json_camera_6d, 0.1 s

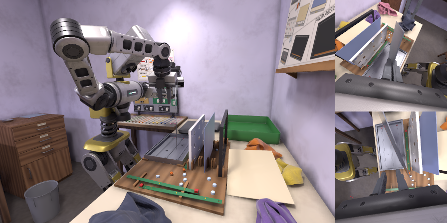R -11 -48 714, 8 85 52, 96 7 -26, 26. L 45 -103 953, -1 81 -59, -100 2 5, 2. Base. Camera 401, -4 -98 -20
{"right": {"position": [-0.011, -0.048, 0.714], "rotation": [0.260, -0.520, 0.813, 0.962, 0.068, -0.264], "gripper": 0.026}, "left": {"position": [0.045, -0.103, 0.953], "rotation": [-0.051, -0.588, -0.807, -0.999, 0.024, 0.046], "gripper": 0.002}, "base": [0.000, 0.000, 0.000]}

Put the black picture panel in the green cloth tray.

{"right": {"position": [-0.012, -0.045, 0.711], "rotation": [0.269, -0.513, 0.815, 0.960, 0.071, -0.272], "gripper": 0.026}, "left": {"position": [0.044, -0.103, 0.952], "rotation": [-0.053, -0.600, -0.798, -0.999, 0.024, 0.048], "gripper": 0.000}, "base": [0.000, 0.000, 0.000]}
